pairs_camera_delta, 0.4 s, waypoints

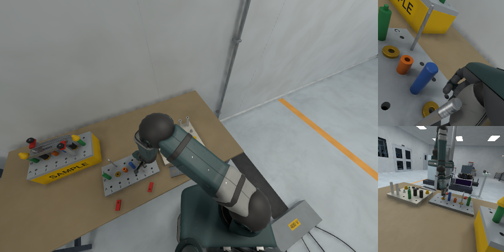R -310 233 880, -8 66 74, -74 -54 40, 28, tips 16 18 106, 16 76 107, 6 44 74. Base. Head 0 54. Camera 898, 0 -59 -81

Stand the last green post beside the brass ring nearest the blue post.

position x=+3 y=-50 z=-61 rotation rx=+0.1 ry=+0.1 rz=+0.3 grip=-1 thumb thumb_x=+0 thumb_y=+0 thumb_z=-1 index index_x=+0 index_y=+0 index_z=+0 middle middle_x=+0 middle_y=+0 middle_z=+0 | base forward=+0 left=+0 turn_left=+0.0
